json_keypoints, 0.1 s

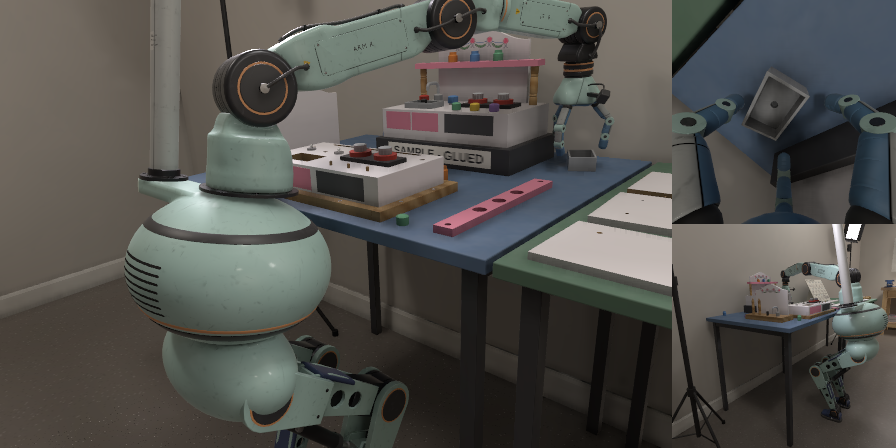R 643 -253 815, 5 0 -100, -43 90 -3, 100, tips 0 -58 147, 51 29 146, -50 29 146. Base. Camera -548 -722 1060, 65 69 -32, 71 -70 -7
{"arm": {"points": [636.6, -252.5, 934.4, 669.0, -307.0, 816.1, 617.3, -198.7, 813.0], "thumb": [0.0, -57.8, 146.8], "index": [50.5, 29.1, 146.3], "middle": [-50.4, 28.9, 146.4]}, "base": [0.0, 0.0, 0.000]}

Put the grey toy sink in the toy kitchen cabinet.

{"arm": {"points": [636.6, -252.5, 927.4, 669.1, -307.1, 809.1, 617.2, -198.5, 806.0], "thumb": [0.0, -57.9, 146.8], "index": [50.9, 29.4, 146.2], "middle": [-50.0, 28.8, 146.4]}, "base": [-0.1, 0.2, 0.000]}
